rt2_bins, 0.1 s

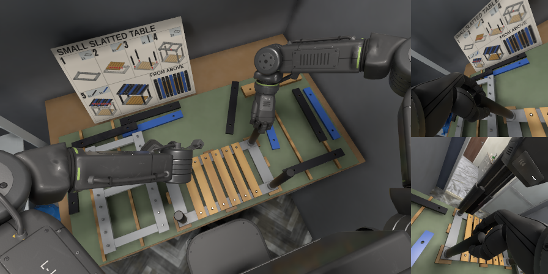R 440 -180 199, 0 -1 -100, -92 38 0, 20, tips 12 19 105, 21 51 106, 5 53 105, -8 34 55, -18 33 50. L 445 142 199, -1 0 -100, -87 -49 0, 19, tips 12 -21 105, 20 -53 106, 5 -52 105, -8 -34 55, -18 -33 49. Base. Camera 211 103 847, 35 -15 -92, -35 -94 2

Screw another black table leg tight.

0 128 129 128 128 126 89 246 129 133 126 128 125 127 128 126 127 128 128 128 128 128 128 128 128 128 126 129 89 246 128 128 128 128 128 128 128 129 128 128 128 127 129 128 128 128 128 128
